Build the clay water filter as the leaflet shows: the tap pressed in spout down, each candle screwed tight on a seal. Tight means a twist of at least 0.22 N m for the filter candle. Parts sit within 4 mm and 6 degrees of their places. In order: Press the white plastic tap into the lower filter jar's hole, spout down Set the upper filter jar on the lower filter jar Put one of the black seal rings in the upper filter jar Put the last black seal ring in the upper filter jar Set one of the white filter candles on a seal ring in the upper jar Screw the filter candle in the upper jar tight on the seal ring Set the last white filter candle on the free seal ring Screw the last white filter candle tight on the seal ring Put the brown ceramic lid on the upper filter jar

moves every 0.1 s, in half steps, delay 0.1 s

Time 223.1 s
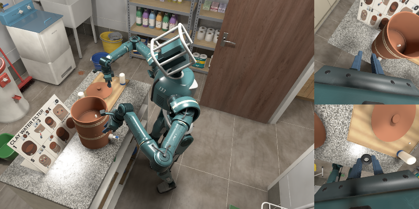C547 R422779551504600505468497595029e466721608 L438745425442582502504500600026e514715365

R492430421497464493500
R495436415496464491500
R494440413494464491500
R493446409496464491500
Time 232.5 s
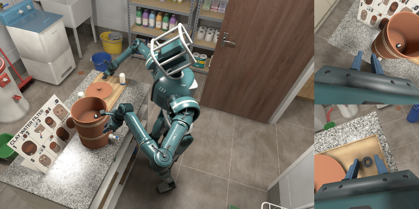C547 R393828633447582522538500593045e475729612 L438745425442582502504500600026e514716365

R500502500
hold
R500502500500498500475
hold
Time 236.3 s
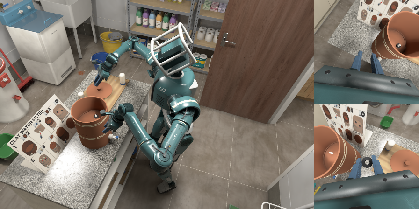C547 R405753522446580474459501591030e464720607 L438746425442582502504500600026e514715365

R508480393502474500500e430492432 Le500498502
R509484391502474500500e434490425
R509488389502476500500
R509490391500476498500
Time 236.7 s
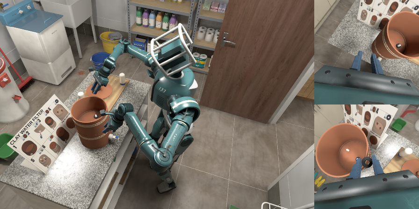C547 R407749498451580466442500582030e449718592 L438745425442582502504500600026e514715365

R506502395500476498500
R505514401502476500500
R501536416502480500500
R498552434500486500500
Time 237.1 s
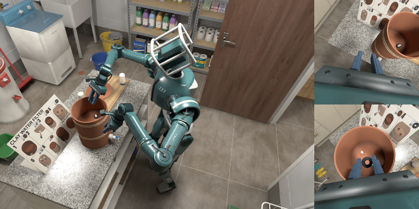C547 R409750476459581459429499570030e439718574 L438745425442582502504500600026e514715365

R493568458e490524471
R491570476500498500500e495524485
R492558490
R493538494
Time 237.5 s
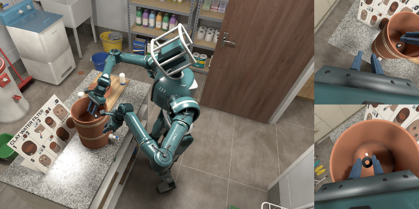C547 R407764468461582458426499567030e436723566 L438745425442582502504500600026e514715365

R496520497
R500506500
hold
hold
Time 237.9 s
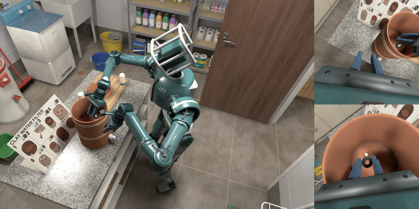C547 R407768467461582458426499567030e436726565 L438745425442582502504500600026e514715365

R497508495
R492518488
R488530481
R482538478498500500500
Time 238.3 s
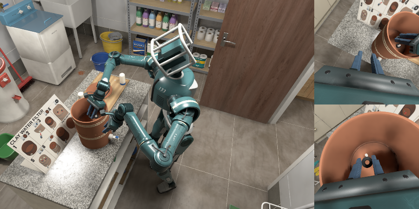C547 R406771466461582458426499567030e436727564 L438745425442582502504500600026e514715365

R481542475
R483542476
R488536479
R491532486
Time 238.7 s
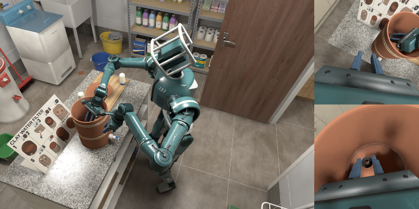C547 R402780460461582457426500567030e435731559 L438745425442582502504500600026e514715365

R495526495
R498522500
R500518498
R500520500
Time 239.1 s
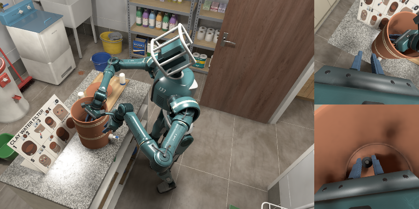C547 R401785459461581457426500567030e435734557 L438745425442582502504500600026e514715365

R500516500
R500512500
hold
hold
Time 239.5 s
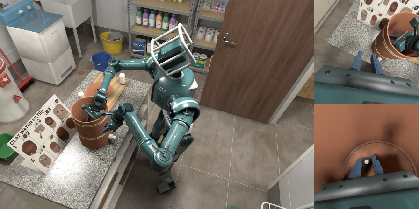C547 R401788459461582457426500567030e435736557 L438745425442582502504500600026e514715365

hold
R500500500500498500515
R500500500500498500508
R500500502500500500500
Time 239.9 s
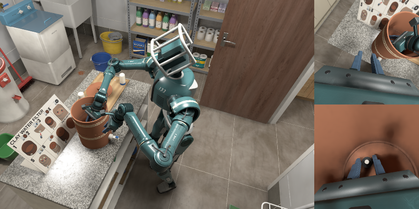C547 R401788459461582457425500566039e435736557 L438745425442582502504500600026e514715365

hold
R500500500
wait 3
R500484500
R500466500
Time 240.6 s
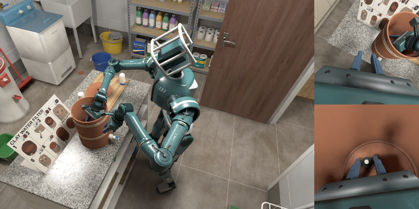C547 R401788459461582457425500567038e435736557 L438745425442582502504500600026e514715365

R500440500
R500420500e494456501
R500404500e494448501
R500400502e495448497
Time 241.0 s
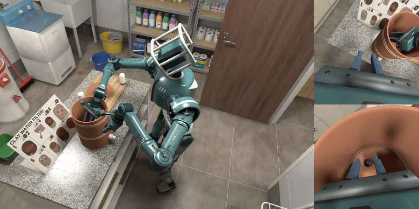C547 R401776459461582457425500567038e435730557 L438745425442582502504500600026e514715365

R496402511500502500500
R489408522502504500528
R478422544502508500500
R470440565502510500500
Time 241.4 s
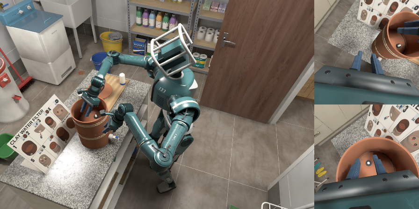C547 R400755461460582458426499568042e434720558 L438745425442582502504500600026e514715365

R460460584504512501500
R454476594504514503500
R452492600504518503500
R452502602504518503500
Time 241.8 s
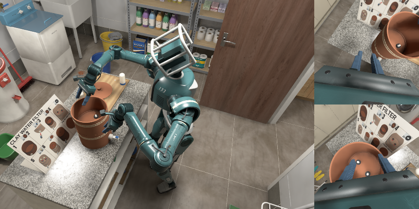C547 R392746478456582463433497574066e437716569 L438745425442582502504500600026e514715365

R450512602504520503500e525498554
R450520600504522503500
R455532597502524502500
R460548594500524500500
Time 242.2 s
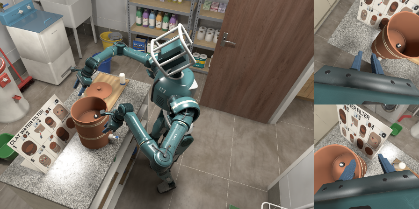C547 R381748500450582472444494583066e442717581 L438745425442582502504500600026e514715365

R467558591500524500500
R473564588500524500500
R482570586498522500500
R487572583496522499500
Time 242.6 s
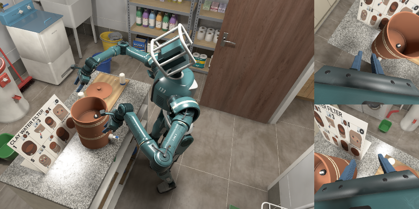C547 R374759520445582482460494591066e448722590 L438745425442582502504500600026e514715365

R489574583496520499500
R491576582496520499500
R492578578496520499500
R491578572496518499500e521508519
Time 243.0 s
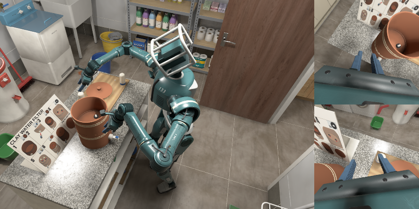C547 R371775538444582488475497597066e455726598 L438745425442582502504500600026e514715365

R488576559496514499500e511508508
R487570540496510499500e500516498
R490556520
R490538508500502500500
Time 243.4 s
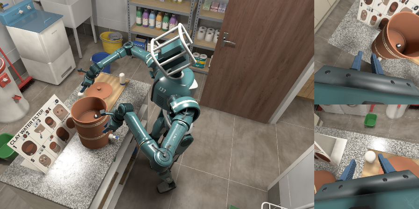C547 R369792551443582492485500599066e458729600 L438745425442582502504500600026e514715365

R493518503
hold
hold
hold
R496508499
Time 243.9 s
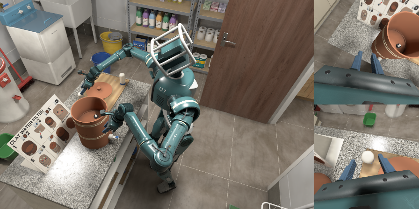C547 R367797552443582492486500599066e457731599 L438745425442582502504500600026e514715365

R492516500
R488528499
R484536499
R484540499
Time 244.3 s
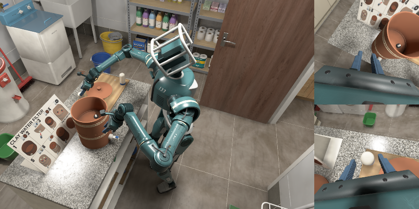C547 R365801552443582492486500599066e456732598 L438745425442582502504500600026e514715365

R488534499
R492524498
R496516501
R498508500
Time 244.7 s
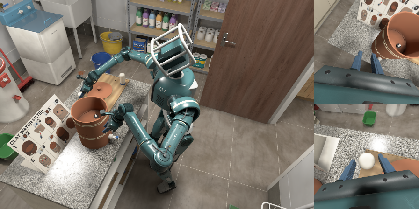C547 R363808551443582492486500599066e453736594 L438745425442582502504500600026e514715365

hold
hold
R500500500500500500470
hold
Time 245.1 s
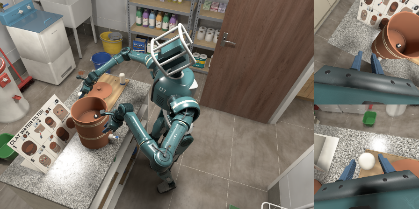C547 R363809551443582492486500599066e453736594 L438745425442582502504500600026e514715365

hold
hold
hold
hold
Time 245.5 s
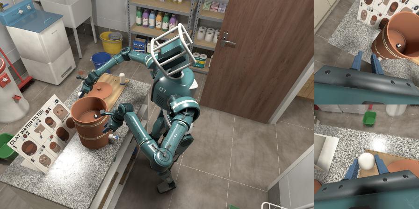C547 R363809551443582492486500599046e453736594 L438745425442582502504500600026e514715365

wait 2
R500486500
R500470500
R501444496
R504426489500498500500
R506412481502496502500
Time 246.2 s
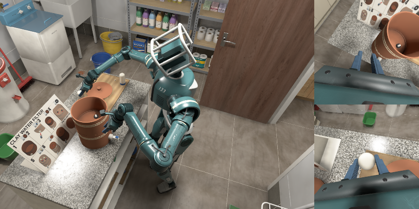C547 R363803551443582492486500599046e454734595 L438745425442582502504500600026e514715365

R511408470502492502500
R513406458504490503500
R515406450504490503500e494466499
R515406446503488505500
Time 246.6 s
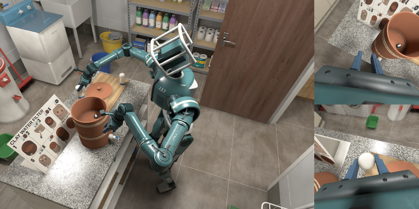C547 R365783545443581491481498598046e454729597 L438745425442582502504500600026e514715365

R518408444503488505500
R518410443504488503500
R518410443504486503500
R519410439502484502500
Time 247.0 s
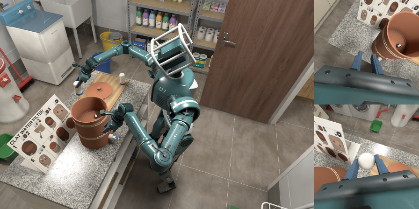C547 R369764533441580488473495596046e452723595 L438745425442582502504500600026e514715365

R521412439502486502500
R522414433502484502500
R523418431500482500500
R523422427500480498500
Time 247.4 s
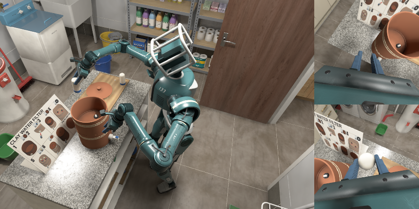C547 R373745520442579482462493592046e448717590 L438745425442582502504500600026e514715365

R526426424498480498500e477462456
R529434418498478498500
R535442413496476497500
R538452408497478495500
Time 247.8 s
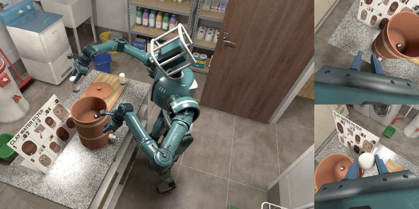C547 R379729503447580473448495585046e442710580 L438745425442582502504500600026e514715365

R542462407497478495500
R547480404499480496500
R551492404498482498500
R552510407498484498500
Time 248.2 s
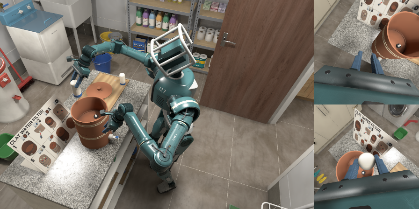C547 R388721483455581463435498576046e438705568 L438745425442582502504500600026e514715365

R551526415498486498500
R542546427498490498500
R532560443498492500500
R522574466500494500500
